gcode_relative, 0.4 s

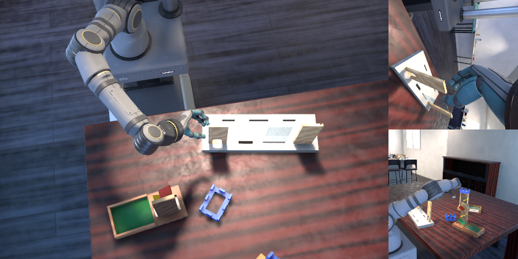R 481 191 221, 21 67 -71, -96 28 -2, 26, tips 13 20 105, 18 59 105, 3 59 105. Base. Camera 975 129 1398, -39 3 -92, 15 99 -3

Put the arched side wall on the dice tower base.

G91 G1 X-11.9 Y15.6 Z-9.0 A3.0 B1.3 C3.3 S25.7
